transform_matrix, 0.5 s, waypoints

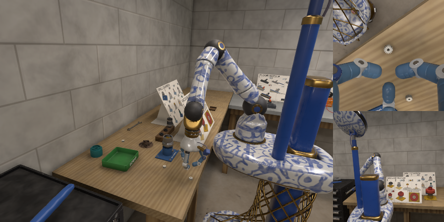R 284 306 920, 0 -1 -100, 89 45 -1, 22, tips 0 -19 133, 16 10 133, -16 10 132. Base. Camera 104 1017 1416, 36 -87 -32, -92 -39 3
matrix: -0.450 0.893 0.000 0.284 0.893 0.450 -0.014 0.306 -0.012 -0.006 -1.000 0.920; gripper: 0.022; thumb: 0.000 -0.019 0.133; index: 0.016 0.010 0.133; middle: -0.016 0.010 0.132
base: 0.000 0.000 0.000

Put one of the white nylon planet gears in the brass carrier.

matrix: -0.508 0.861 0.002 0.272 0.861 0.508 -0.007 0.314 -0.007 -0.002 -1.000 0.864; middle: -0.016 0.009 0.133
